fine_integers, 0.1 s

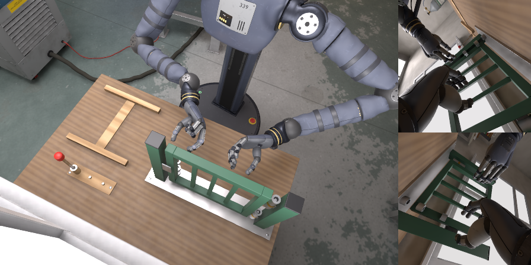R 535 69 176, 99 -3 -12, 4 100 9, 49, tips 14 15 124, 24 79 126, 6 79 125, -10 41 64, -22 40 57. L 501 271 168, 99 14 0, -14 99 3, 34, tips 15 -22 124, 21 -71 126, 4 -71 125, -13 -72 122, -28 -74 109. Base. Camera 833 261 966, -41 -19 -89, -53 85 6
53492,6928,17585,999,16843,442,4879,1443,1500,12417,2395,7878,12557,628,7878,12527,-973,4117,6377,-2183,3959,5736,50092,27059,16810,-917,15666,1338,3368,1491,-2241,12443,2101,-7119,12580,368,-7100,12548,-1273,-7181,12165,-2780,-7383,10928,0,0,0

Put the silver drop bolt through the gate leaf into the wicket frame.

54214,1785,18236,2306,17564,-256,4886,1455,1480,12415,2366,7916,12475,624,7964,12507,-973,4114,6532,-2180,3957,5855,49692,27036,16804,-917,15657,1332,3357,1505,-2250,12445,2098,-7126,12578,363,-7109,12544,-1271,-7206,12160,-2775,-7403,10927,1,0,2
